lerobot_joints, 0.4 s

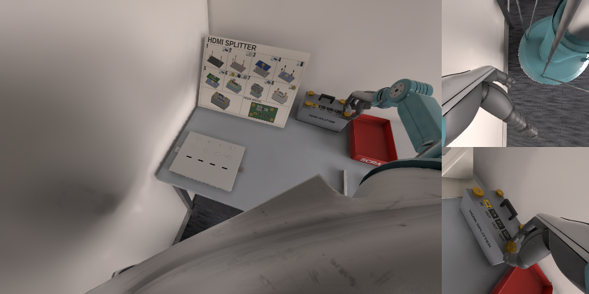R joints -13 52 35 70 58 -53 -13, 325 -706 950, 0 -1 -100, 89 -45 1, 17, tips 15 24 124, 15 69 126, 7 44 75. L joints -34 12 -9 79 10 -49 6, -22 257 644, -71 0 -70, -70 3 71, 96, tips 15 12 123, 21 -106 124, 4 -106 125. Torso joints 437. Base. Head -26 57. Camera 94 -30 1480, 49 -23 -84, -43 -90 0
{"right_j1.pos": -12.5, "right_j2.pos": 51.7, "right_j3.pos": 34.6, "right_j4.pos": 70.1, "right_j5.pos": 57.9, "right_j6.pos": -53.2, "right_j7.pos": -12.6, "right_grip.pos": 18, "right_thumb_x.pos": 15.2, "right_thumb_y.pos": 24.4, "right_thumb_z.pos": 124.0, "right_index_x.pos": 15.4, "right_index_y.pos": 69.0, "right_index_z.pos": 125.7, "right_middle_x.pos": 6.5, "right_middle_y.pos": 43.9, "right_middle_z.pos": 74.5, "left_j1.pos": -34.0, "left_j2.pos": 12.2, "left_j3.pos": -9.2, "left_j4.pos": 79.2, "left_j5.pos": 9.6, "left_j6.pos": -49.3, "left_j7.pos": 6.5, "left_grip.pos": 100, "left_thumb_x.pos": 15.1, "left_thumb_y.pos": 12.0, "left_thumb_z.pos": 123.1, "left_index_x.pos": 21.2, "left_index_y.pos": -105.7, "left_index_z.pos": 124.2, "left_middle_x.pos": 4.1, "left_middle_y.pos": -106.2, "left_middle_z.pos": 125.3, "t1.pos": 437.2, "forward.pos": 0.0, "left.pos": 0.0, "turn_left.pos": 0.0, "pan.pos": -25.5, "tilt.pos": 57.4}

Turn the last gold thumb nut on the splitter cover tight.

{"right_j1.pos": -12.5, "right_j2.pos": 51.7, "right_j3.pos": 34.5, "right_j4.pos": 70.2, "right_j5.pos": 57.8, "right_j6.pos": -53.2, "right_j7.pos": -12.4, "right_grip.pos": 10, "right_thumb_x.pos": 15.2, "right_thumb_y.pos": 29.6, "right_thumb_z.pos": 124.2, "right_index_x.pos": 15.4, "right_index_y.pos": 63.0, "right_index_z.pos": 125.7, "right_middle_x.pos": 6.5, "right_middle_y.pos": 43.9, "right_middle_z.pos": 74.5, "left_j1.pos": -34.0, "left_j2.pos": 12.2, "left_j3.pos": -9.2, "left_j4.pos": 79.3, "left_j5.pos": 9.6, "left_j6.pos": -49.3, "left_j7.pos": 6.5, "left_grip.pos": 100, "left_thumb_x.pos": 15.1, "left_thumb_y.pos": 12.0, "left_thumb_z.pos": 123.1, "left_index_x.pos": 21.2, "left_index_y.pos": -105.6, "left_index_z.pos": 124.2, "left_middle_x.pos": 4.1, "left_middle_y.pos": -106.2, "left_middle_z.pos": 125.3, "t1.pos": 437.3, "forward.pos": -0.1, "left.pos": -0.1, "turn_left.pos": 0.0, "pan.pos": -25.4, "tilt.pos": 57.4}
